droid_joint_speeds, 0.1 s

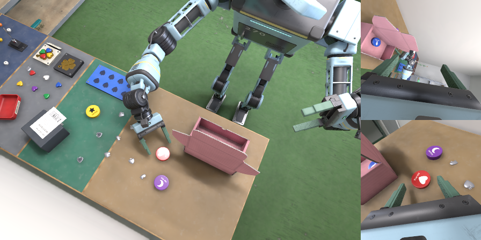R joints 94 27 -44 54 -90 62 -52, 746 -198 39, 41 67 -61, 85 -53 -1, 81. L joints 89 24 -3 112 -110 87 83, 577 184 359, 62 -74 -25, 11 -23 97, 110. Torso joints 333. Base. Camera 994 -30 1003, -37 -13 -92, -44 89 5

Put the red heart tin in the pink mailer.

[0.04, -0.22, -0.03, -0.32, -0.01, -0.09, -0.16, 0.26, 0.00, 0.00, 0.00, 0.00, 0.00, 0.00, 0.00, 0.00, 0.000, 0.000, 0.000, 0.00]
